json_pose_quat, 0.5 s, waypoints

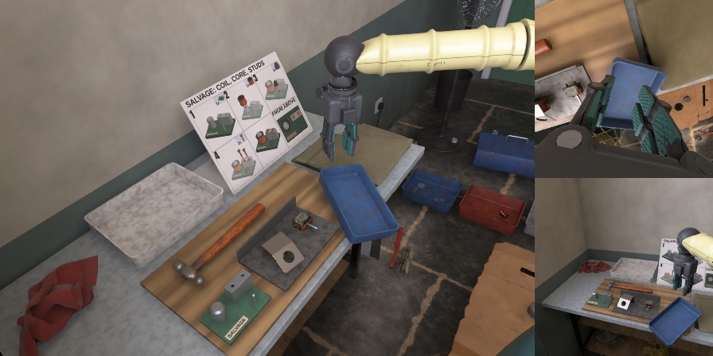R 761 -134 181, 2 1 -100, -13 -99 -1, 39. Camera 100 297 718, 74 -26 -62, -39 -92 -8
{"arm": {"position": [0.761, -0.134, 0.181], "rotation": [0.003, -0.998, 0.067, -0.009], "gripper": 0.039}}

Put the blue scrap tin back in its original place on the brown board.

{"arm": {"position": [0.681, -0.216, 0.088], "rotation": [0.070, -0.989, 0.056, -0.116], "gripper": 0.031}}
